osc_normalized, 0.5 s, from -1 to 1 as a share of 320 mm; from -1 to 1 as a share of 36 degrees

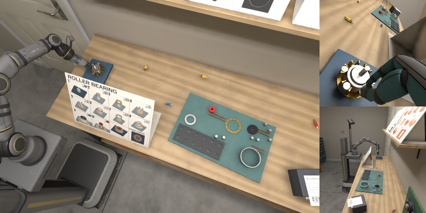R 567 -62 945, 16 -3 -99, -25 -97 -1, 3, tips 14 27 105, 14 49 106, 5 38 54. Base. Camera 166 -696 1871, 32 18 -93, 36 -93 -5

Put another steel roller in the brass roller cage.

[0.001, -0.001, -0.012, 0.000, 0.000, 0.000, 1.00, 0.000, 0.000, 0.000, 0.000, 0.000, 0.000, 0.000, 0.000, 0.000, 0.000, 0.000, 0.000]
